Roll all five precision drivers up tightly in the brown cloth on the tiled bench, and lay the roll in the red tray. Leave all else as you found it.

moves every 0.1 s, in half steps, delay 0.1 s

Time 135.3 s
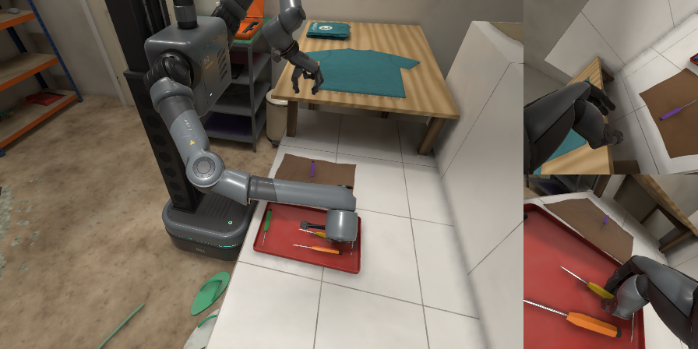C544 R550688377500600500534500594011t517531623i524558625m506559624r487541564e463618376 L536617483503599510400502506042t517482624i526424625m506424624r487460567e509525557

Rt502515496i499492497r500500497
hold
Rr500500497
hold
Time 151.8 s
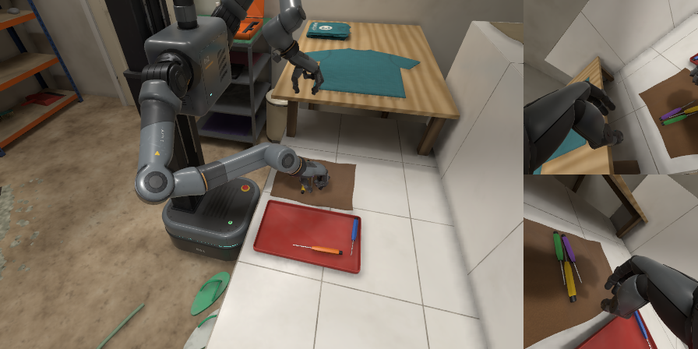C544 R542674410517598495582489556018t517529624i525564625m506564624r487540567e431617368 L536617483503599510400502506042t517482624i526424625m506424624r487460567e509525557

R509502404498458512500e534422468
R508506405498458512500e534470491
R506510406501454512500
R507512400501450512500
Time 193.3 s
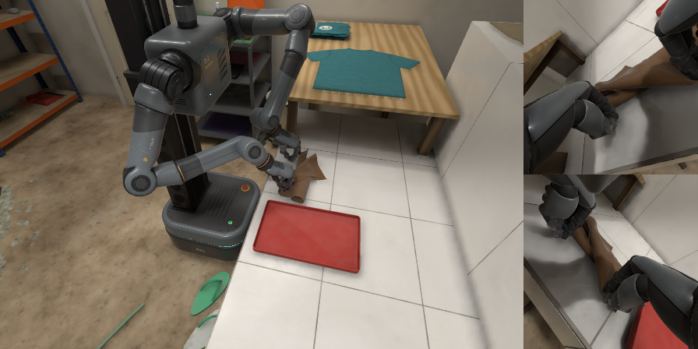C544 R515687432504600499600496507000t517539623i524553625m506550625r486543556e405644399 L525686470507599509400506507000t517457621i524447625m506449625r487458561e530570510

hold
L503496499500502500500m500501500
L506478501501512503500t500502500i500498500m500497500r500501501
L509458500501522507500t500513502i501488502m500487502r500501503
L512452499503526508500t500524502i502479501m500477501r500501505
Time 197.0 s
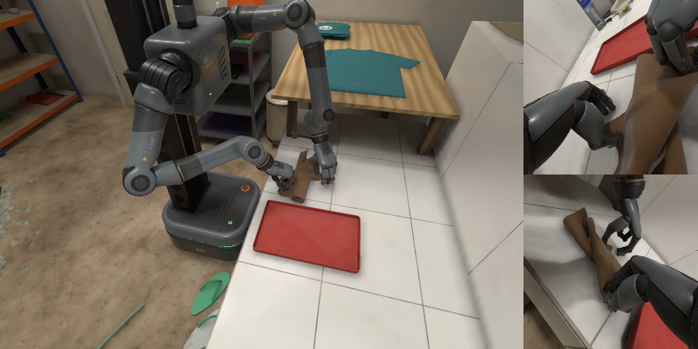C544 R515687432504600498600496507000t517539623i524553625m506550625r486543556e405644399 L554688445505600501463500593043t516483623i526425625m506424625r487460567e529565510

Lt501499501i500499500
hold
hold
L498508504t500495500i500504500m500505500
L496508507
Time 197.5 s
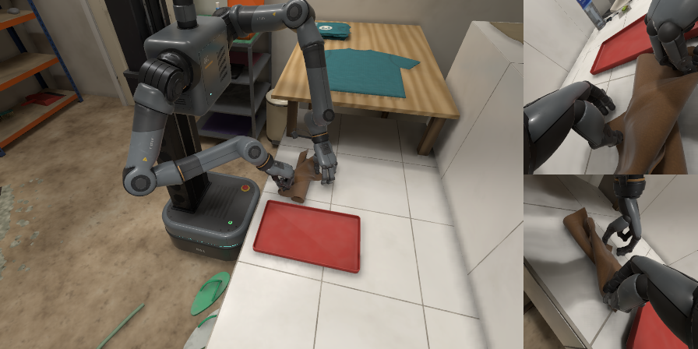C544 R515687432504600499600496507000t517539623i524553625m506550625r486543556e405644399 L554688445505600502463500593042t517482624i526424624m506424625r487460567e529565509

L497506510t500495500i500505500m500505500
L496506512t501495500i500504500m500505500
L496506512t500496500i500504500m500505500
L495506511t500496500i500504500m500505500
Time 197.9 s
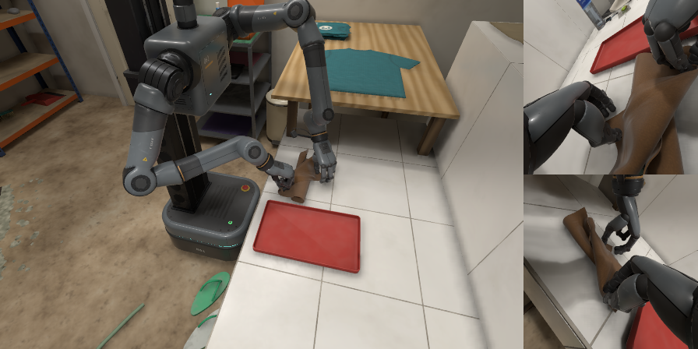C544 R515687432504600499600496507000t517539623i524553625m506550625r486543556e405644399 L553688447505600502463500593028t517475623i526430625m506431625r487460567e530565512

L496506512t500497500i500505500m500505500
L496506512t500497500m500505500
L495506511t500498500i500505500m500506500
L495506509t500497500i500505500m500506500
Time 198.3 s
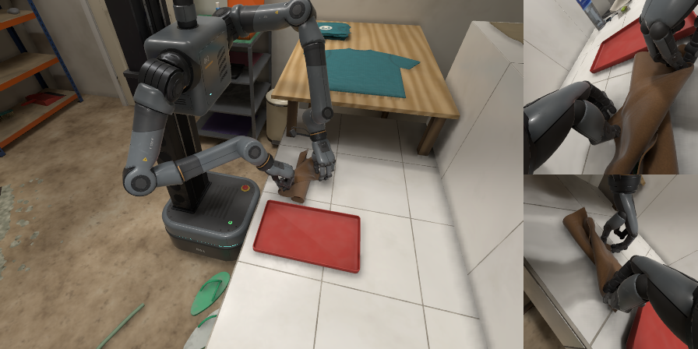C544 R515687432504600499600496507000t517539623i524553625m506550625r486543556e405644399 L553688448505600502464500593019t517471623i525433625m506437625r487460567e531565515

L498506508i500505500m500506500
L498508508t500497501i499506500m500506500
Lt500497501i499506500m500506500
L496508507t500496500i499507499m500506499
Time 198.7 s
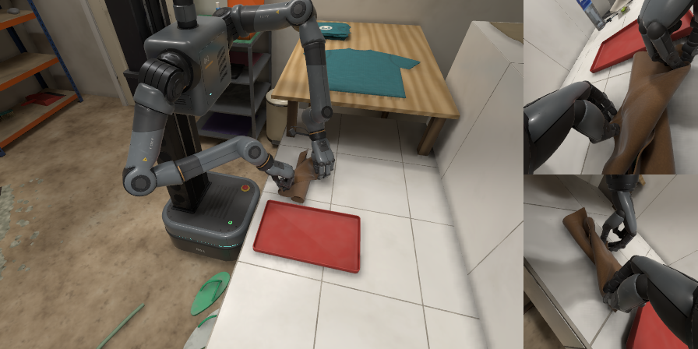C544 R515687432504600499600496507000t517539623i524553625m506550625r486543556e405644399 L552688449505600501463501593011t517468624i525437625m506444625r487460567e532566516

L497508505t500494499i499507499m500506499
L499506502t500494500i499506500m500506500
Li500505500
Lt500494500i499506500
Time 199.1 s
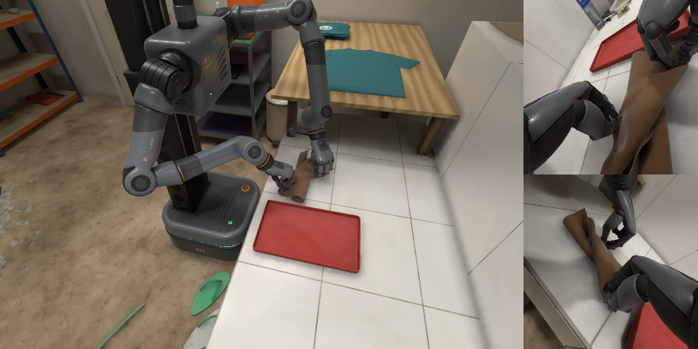C544 R515687432504600498600496507000t517539623i524553625m506550625r486543556e405644399 L552688449505600502463500593000t516464624i524445625m506450626r487460567e531565516

Lt500498499i499507499
Lt501494498i500504499m500504498
Lt502480493i499509496m500510494r500500498
Lt504466485i499515493m500516490r500500497
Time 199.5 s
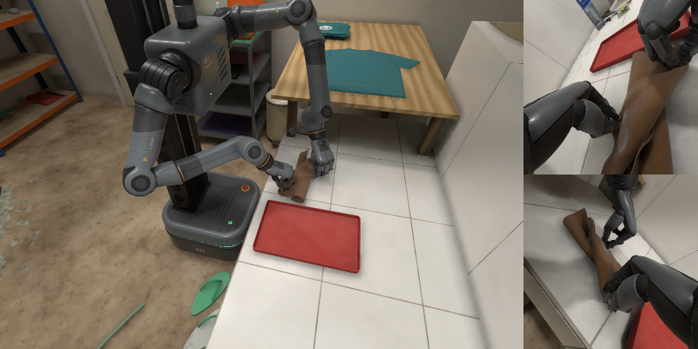C544 R515687432504600499600496507000t517539623i524553625m506550625r486543556e405644399 L552688449505600502463500593000t516464625i524449625m506450626r487460567e531565516

Lt506457478i498519490m500520487
Lr500500497
L499494502r500500497
L497484505500498500500r500500497
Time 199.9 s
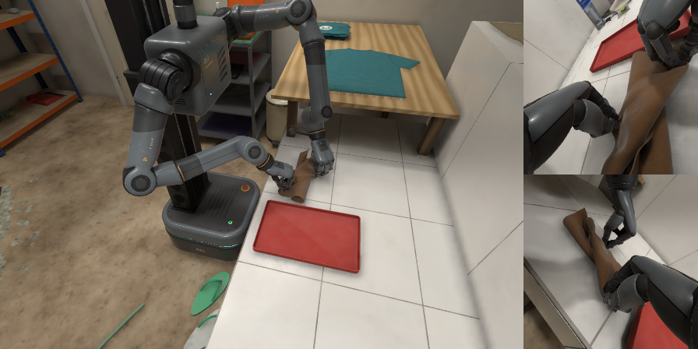C544 R515687432504600499600496507000t517539623i524553625m506550625r486543556e405644399 L552688449505600502463500593000t516462624i524448625m506452625r487460563e531564516

L495474509500494500500r500500497
L493468510498492499500r500500497
L489468512496486498500
L486468515496478495500r500499498
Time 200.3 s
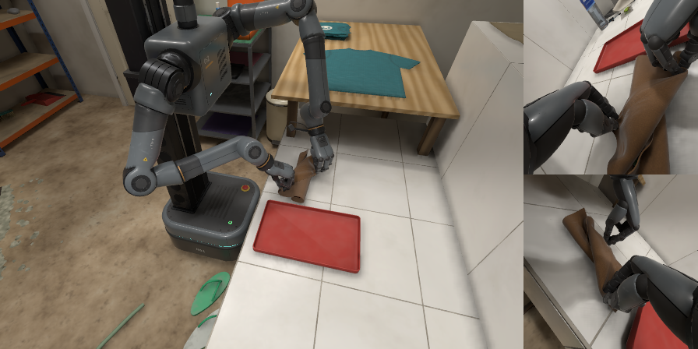C544 R515687432504600499600496507000t517539623i524553625m506550625r486543556e405644399 L551682451506600501459501591000t516462624i524448625m506452625r487459559e532560521

L484470519495472493500
L481470519491470491500r500499499
L481472519492468489500r500499499
L483476520492466489500r500499499
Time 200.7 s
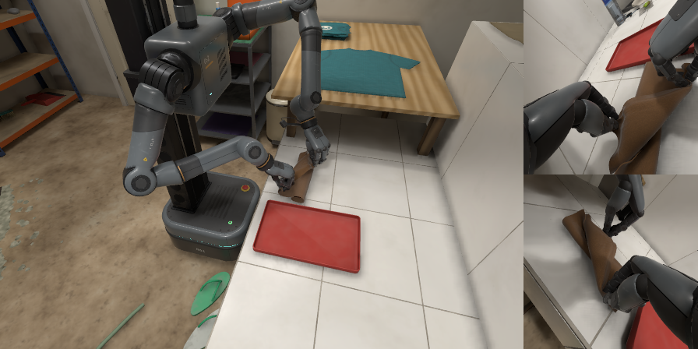C544 R515687432504600499600496507000t517539623i524553625m506550625r486543556e405644399 L547676455511599498441508580000t516462624i524448625m506452625r487458557e534563534

L480484521492466489500r500499499
L478492525494466490500
L477498527494466490500
L476502526495464488500
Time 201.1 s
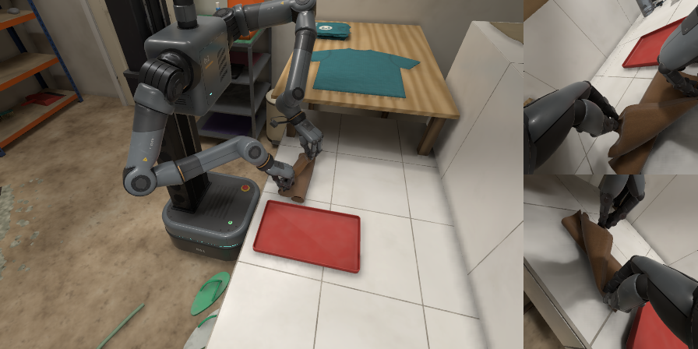C544 R515687432504600499600496507000t517539623i524553625m506550625r486543556e405644399 L543672460519598496424518563000t516461624i524447625m506452625r486457556e535567538

L476506526495464488500
L476506524494466490500
L476512526496466491500
L473516527495464493500
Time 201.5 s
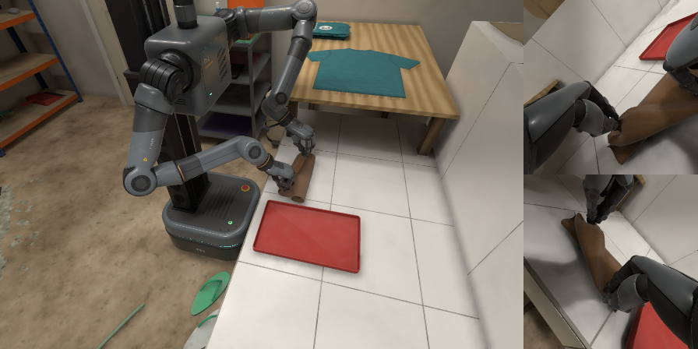C544 R515687432504600499600496507000t517539623i524553625m506550625r486543556e405644399 L538673465528596497412526540000t516461624i524447625m506452625r486457556e536575534

L471520526496464495500e500540466
L471522526496466498500e494530459
L471526526498472504500e496522469
L474528525500478513500
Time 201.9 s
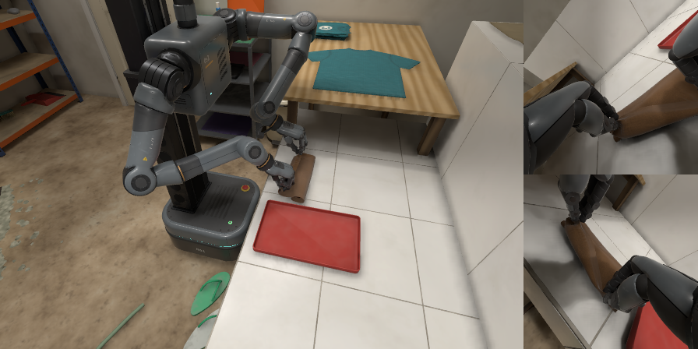C544 R515687432504600499600496507000t517539623i524553625m506550625r486543556e405644399 L532677471530595501406530516000t516461624i524448625m506452625r486457556e535582527

L481526519503484520500
L487524511505492521500
L491524504505498521500
L495524502507500522500
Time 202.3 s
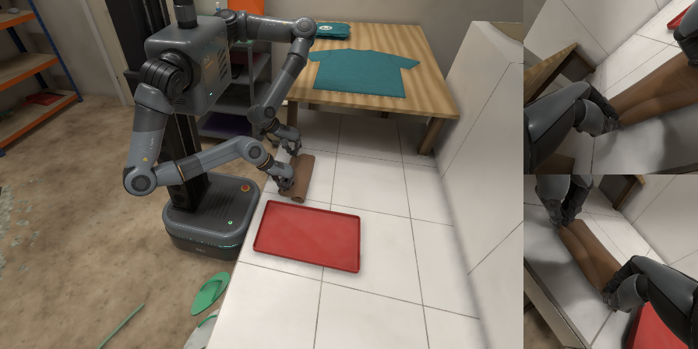C544 R515687432504600499600496507000t517539623i524553625m506550625r486543556e405644399 L527683474517598506402517508000t516461624i524448625m506452625r486457556e536585530

L497518501505500516500
L499508502503500508500
hold
hold
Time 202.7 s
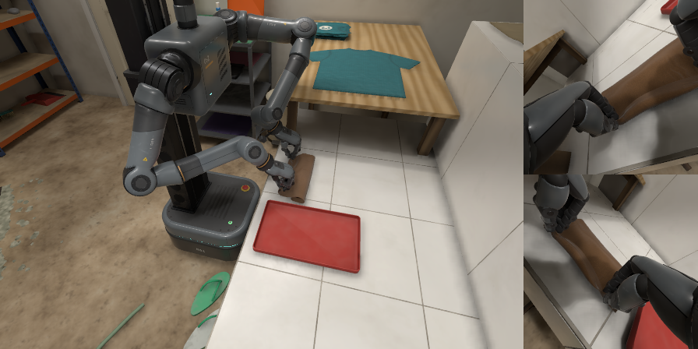C544 R515687432504600499600496507000t517539623i524553625m506550625r486543556e405644399 L527686475508599509401507508000t516461624i524448625m506452625r486457556e536586531

hold
R496500498t504531485i499484493m500486491r500500501 L496500500t506465482i499518492m500515490r500500501
R494498499t501504498i501508501m500510500r500498504 L493500501t503486493i500501497m500498496r500501504
R491498500t500469502i503532502m500534502r500499505 L491500500t501512499i501485500m500483500r500502508
R491498500t500455500i504544499m500545500r500497507 L490500502t501523500i502481500m500474501r500500507
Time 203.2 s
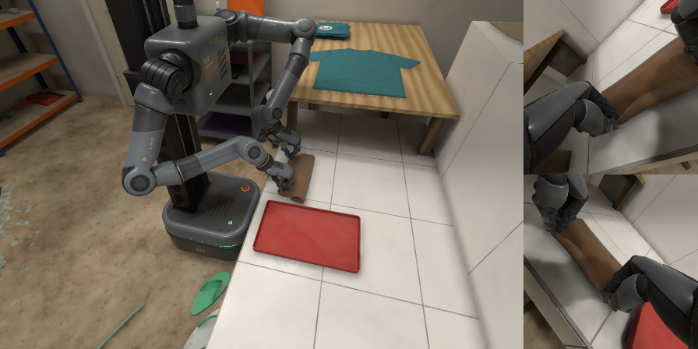C544 R514687432504600499600496507000t517541623i524557626m506555625r487542559e404643399 L526686475508599509401507508000t516460623i524445625m506448624r487458559e536586531

R491500500t500457500i503536498m500537499r500498507 L490500502t500527501i502480500m500474501r500501505
R491500500t500478498i502518497m500519497r500499505 L490500502t500515500m500486499r500501503
R491500500 L491498500t500504500m500496499
R491498500i500501500 L491498500m500501500
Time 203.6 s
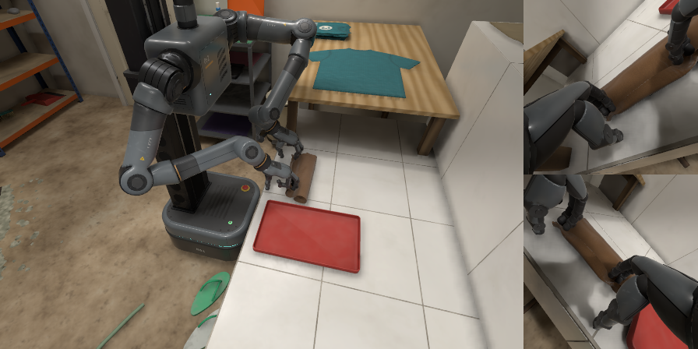C544 R512686431504600499600496507085t517496624i528598625m506597625r487540566e402642399 L524686475508599509401507508043t517484623i526425625m506423624r487460566e536586530

R491498500 L491500500
R491500500 L492500503
R491500500 L493500501
R493500501t500501500 L493498501
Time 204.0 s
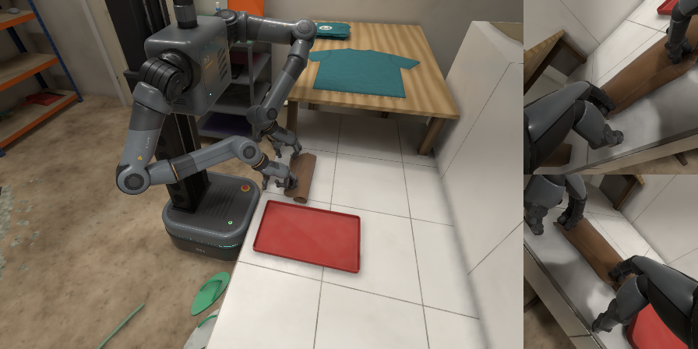C544 R510686431504600499600496507087t517495624i528598625m506598624r487540566e400641399 L522686475508599509401507508043t517483624i526424624m506424625r487460566e536587529

R488498505 L487498503501500503500
R480498512501500503500 L483498507502500505500
R475500514502498505500 L479498510502498505500
R475500514502498505500 L478496509502498505500
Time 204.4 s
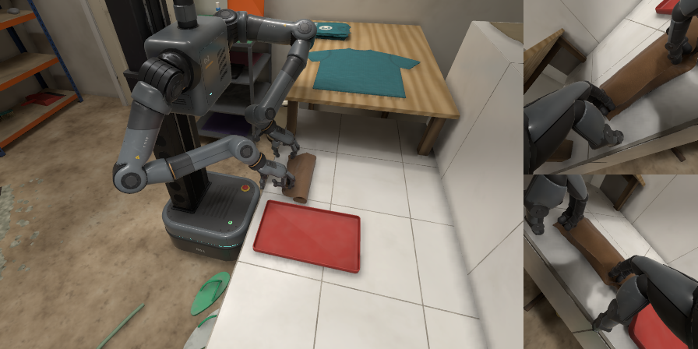C544 R507686433503600499600497507086t517496624i528598625m506598624r487540566e397640399 L519686476506599509400505508043t517483624i526424624m506424625r487460566e536587530

R480494512 L484492505
R486486509501500503500 L489486503501500503500
R493478505 L495480502
R499474502 L499472502
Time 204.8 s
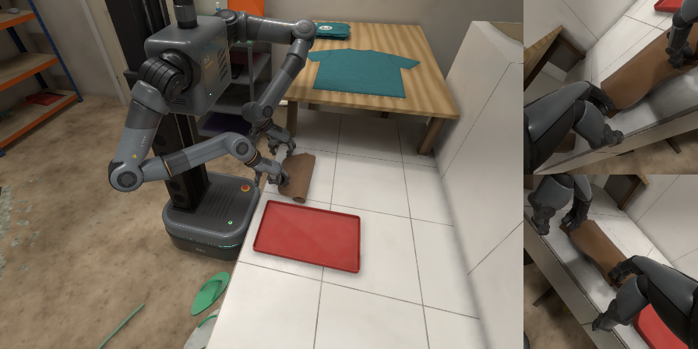C544 R503684435501600500600499507086t517496624i528598625m506598624r487540566e396639399 L515683477503599510400502507043t517483624i526424624m506424625r487460566e536585530

R515468497 L506454505
R531462491 L512434508
R544460493500502500500 L517416511
R551462502500506500500 L518406514
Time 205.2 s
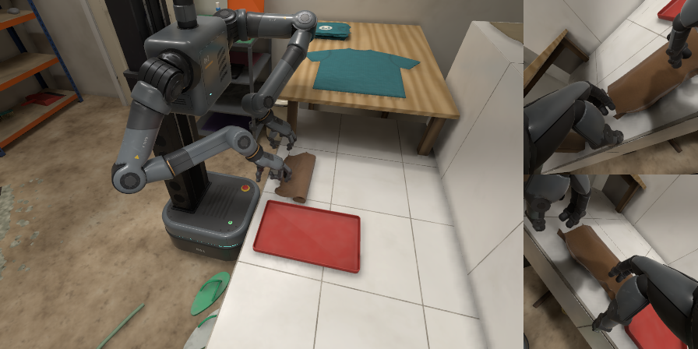C544 R507677434500600500600500507086t517496624i528598625m506598624r487540566e403642397 L517672478503599510400502507043t517483624i526424624m506424625r487460566e536575536

R556472518500512500500 L520402513e491432556
R559486535500516500500 L523402512
R559498546500518500500 L529404510
R559502551500520500500 L532406508
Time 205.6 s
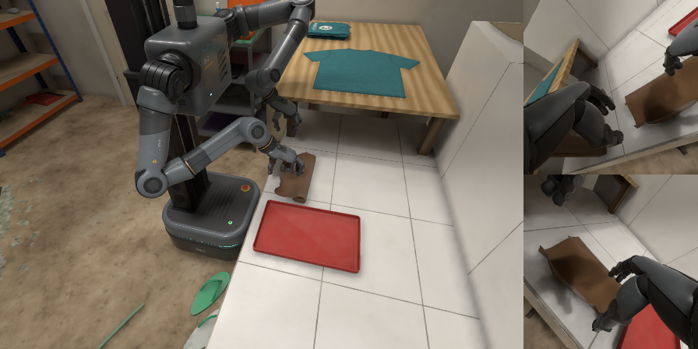C544 R519672439500600500600500498086t517496624i528598625m506598624r487540566e419650403 L522651481503599510400502507043t517483624i526424624m506424625r487460566e533561548

R558504553500522500500 L536404505
R558502553500520500500 L536406505501500498500
R557502552500520500500 L536406505
R552502547501520498500 L537410503
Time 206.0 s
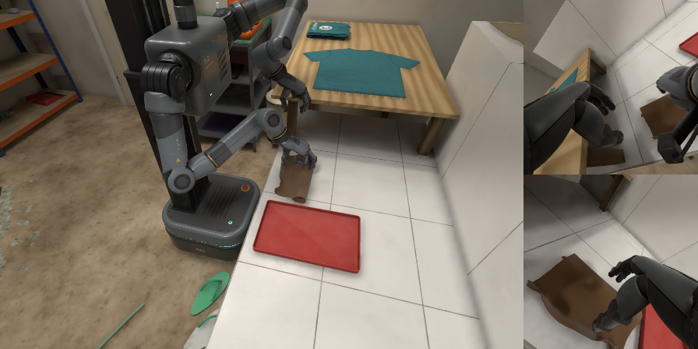C544 R532673450500600500598500483086t517496624i528598625m506598624r487540566e435655415 L529631482503599510400502507043t517483624i526424624m506424625r487460566e527550560

R542502537501514498500 L529426504
R529502526500510500500 L521446502
R514500512 L511472501500502500500
R505500503
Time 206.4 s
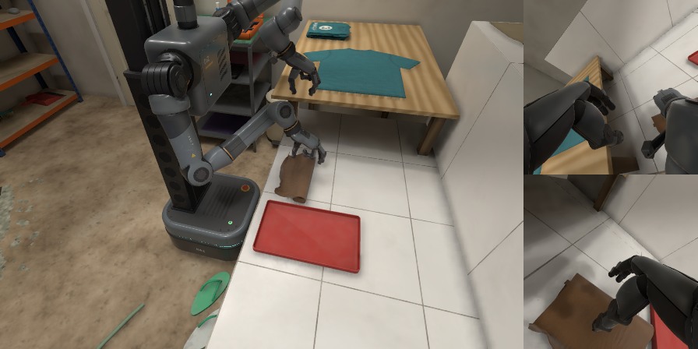C544 R539673458500600500596501473086t517496624i528598625m506598624r487540566e443655421 L535616483503599510400502507043t517483624i526424624m506424625r487460566e523547566

hold
hold
L500500500
hold
R498512499
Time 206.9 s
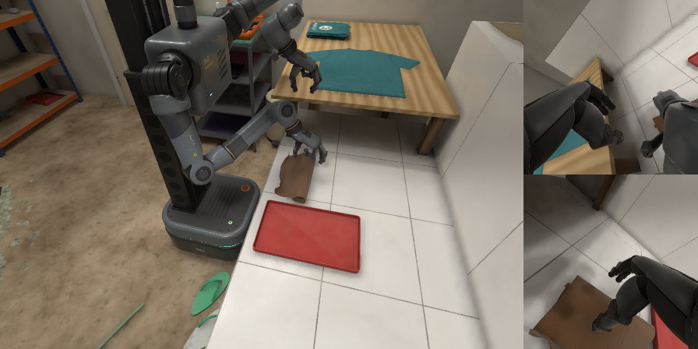C544 R540673458500600500596500473086t517496624i528598625m506598624r487540566e443655421 L535616483503599510400502507043t517483624i526424624m506424625r487460566e522547566

R496534498e484498487
R495546497498498499500
R496544498
R497540501501500498500
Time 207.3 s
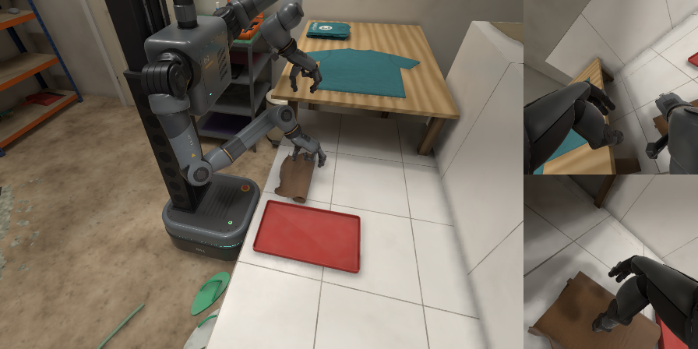C544 R539681457500600499596500474086t517496624i528598625m506598624r487540566e440655419 L535616483503599510400502507043t517483624i526424624m506424625r487460566e523547566

R500536500
R500526500
R500514500
hold
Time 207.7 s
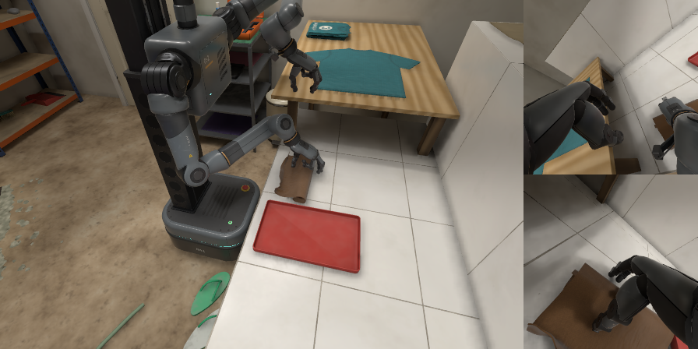C544 R539687458501600500596499473086t517496624i528598625m506598624r487540566e438655419 L535616483503599510400502507043t517483624i526424624m506424625r487460566e523547566

hold
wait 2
Rt500502500i500498500m500497500
Rt500505500i500496500m500494500
hold
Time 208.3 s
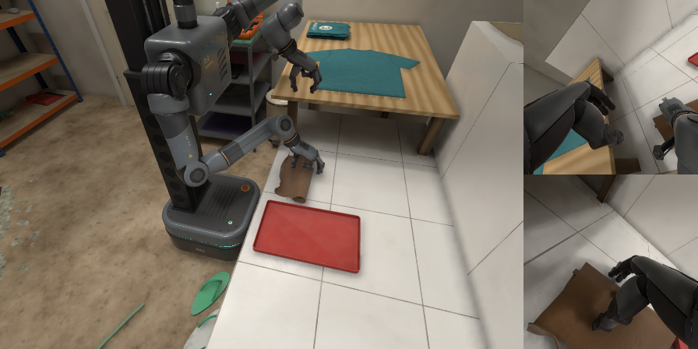C544 R539687458501600500596499473083t517497624i528597625m506597624r487540566e438655419 L535616483503599510400502507043t517483624i526424624m506424625r487460566e523547566

Rt500504500i500497500m500495501
Rt500504500i500497500m500495501
Rt500504500i500497500m500495500
Rt500504500i500497500m500495500
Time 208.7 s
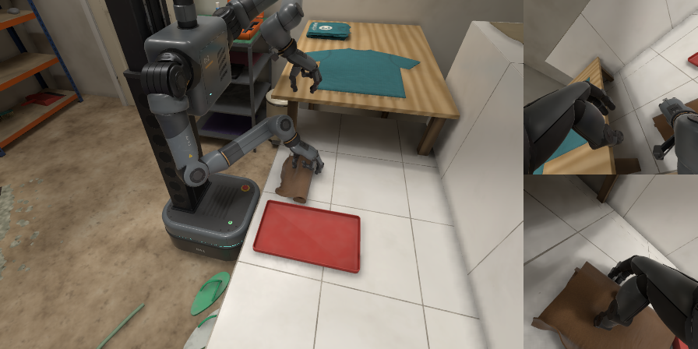C544 R539687458501600500596499473072t517502624i528592625m506590625r487540566e438655419 L535616483503599510400502507043t517483624i526424624m506424625r487460566e523547566

Rt500504500i500497500m500495500
Rt500504500i500497500m500495500
Rt500504500i500497500m500495500
Rt499504500i500497500m500495500
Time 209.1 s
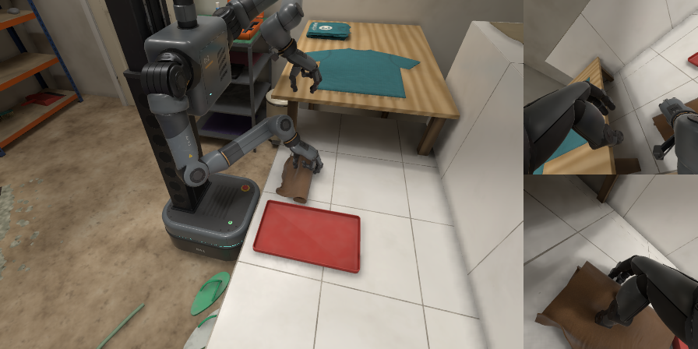C544 R539687458501600500596499473063t517507624i527589625m506583625r487540566e438655419 L535616483503599510400502507043t517483624i526424624m506424625r487460566e523547566

Rt499504500i500497500m500495500
Rt500504500i500496500m500495500
Rt500504500i500496500m500494500
Ri500496500
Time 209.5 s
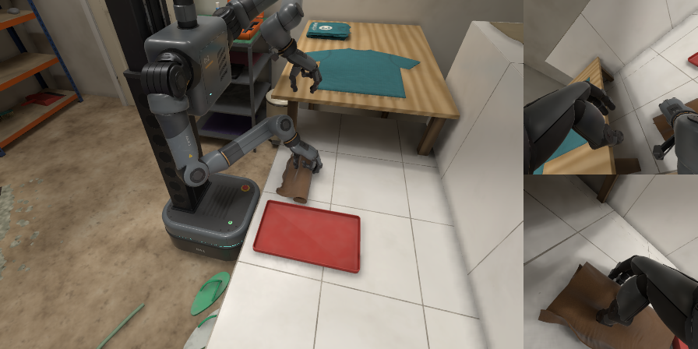C544 R539687458501600500596499473057t517509624i527585625m506580625r487540566e438655419 L535616483503599510400502507043t517483624i526424624m506424625r487460566e523547566

Ri500496500m500499499
Rt500499500i500496500
Ri500495500
Ri500495500
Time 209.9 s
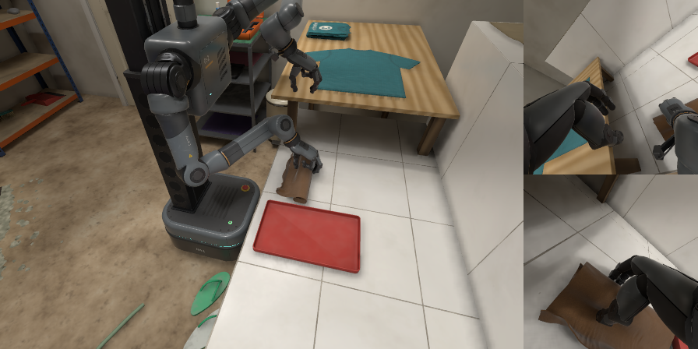C544 R539687458501600500596499473056t517508624i527580625m506580625r487540566e438655419 L535616483503599510400502507043t517483624i526424624m506424625r487460566e523547566

Ri500495500
Ri499494500
Ri499494500
Rt500501500i499493499
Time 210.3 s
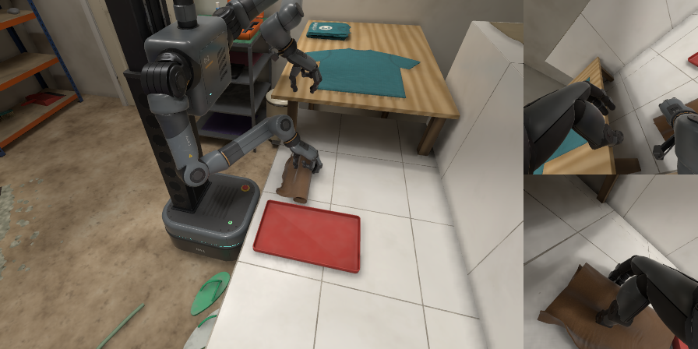C544 R539687458501600500596499473056t516506624i526576625m506580625r487540566e438655419 L535616483503599510400502507043t517483624i526424624m506424625r487460566e523547566

Rt501501500i499492499
hold
Rt501507500i500496499m500498499
Rt501514500i500494499m500495499r500500497
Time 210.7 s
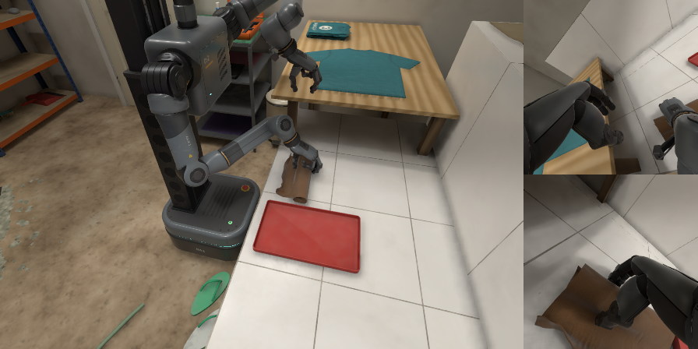C544 R539687458501600500596499473056t516504623i526574625m506579624r487540566e438655419 L535616483503599510400502507043t517483624i526424624m506424625r487460566e523547566

Rt501520499i499491498m500492498
Rr500500497
Rt502517499i499489498m500493499r500500497
R500500500t501513499i499491499m500493500r500500497
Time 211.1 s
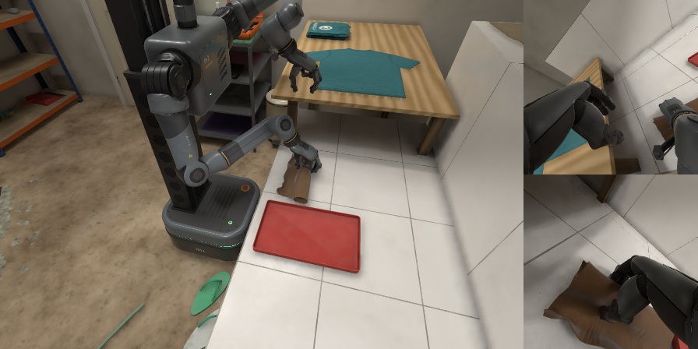C544 R539687458501600500596499473034t517519623i525567624m506571622r487540563e438655419 L535616483503599510400502507043t517483624i526424624m506424625r487460566e523547566

Ri499491499m500494500r500500497
Rt501512498i499490499m500494500r500500497
Rt502514497i499489498m500493499
Rt502515497i499488498m500493499r500501498
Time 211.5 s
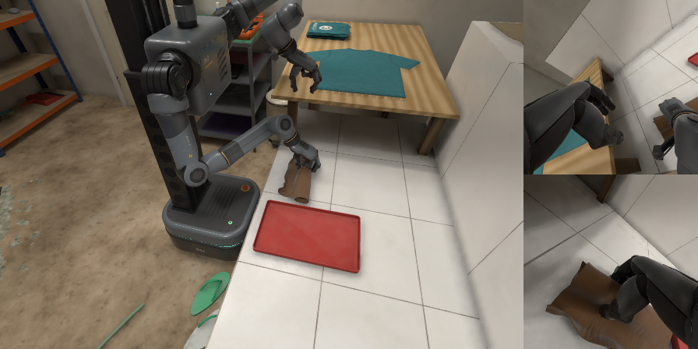C544 R539686458501600500596499473031t516519623i525565625m506568624r487540559e438655419 L535616483503599510400502507043t517483624i526424624m506424625r487460566e523547566

Rt502516497i499488497m500492498
Rr500501499
Rt502517497i499488497m500492498r500501499
Rt502515497r500501499
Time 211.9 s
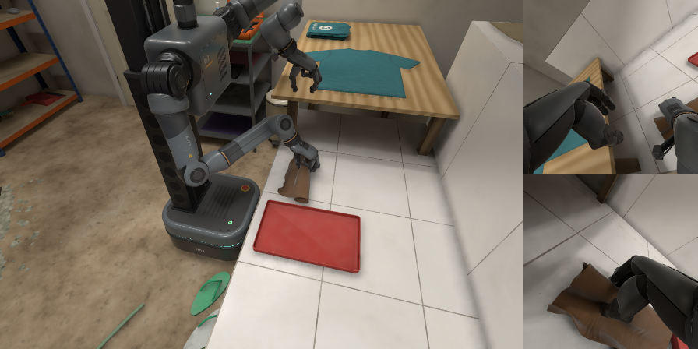C544 R539687458501600500596499473017t517526622i525558624m506562623r487541558e438655419 L535616483503599510400502507043t517483624i526424624m506424625r487460566e523547566

Rt501511498i499492498m500496499r500501499
Rt502511498m500495499r500501499
Rt502512498i499491498
Rt502513497i499490497m500494498
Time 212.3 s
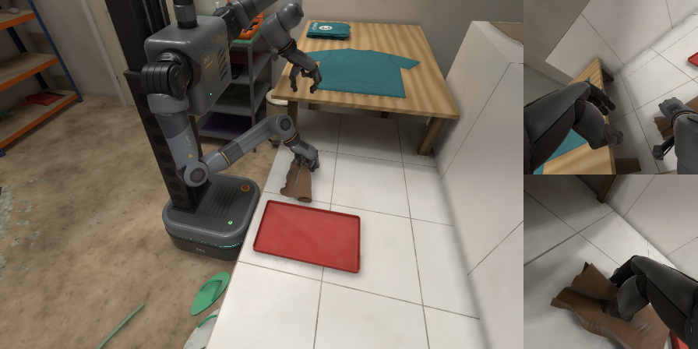C544 R539686458501600500596499473016t516527623i524558624m506560623r486543556e438655419 L535616483503599510400502507043t517483624i526424624m506424625r487460566e523547566

R501502498m500494498
Rt502514497i499489497
hold
R498502499m500494498
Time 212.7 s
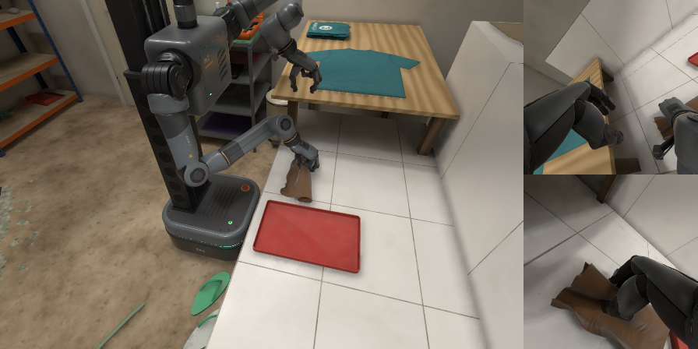C544 R539686458501600500596499473015t516527623i524558625m506560623r486543556e439655419 L535616483503599510400502507043t517483624i526424624m506424625r487460566e523547566

Rt503515497i499489496m500493498
Ri499488496
hold
Rt503516496m500492497
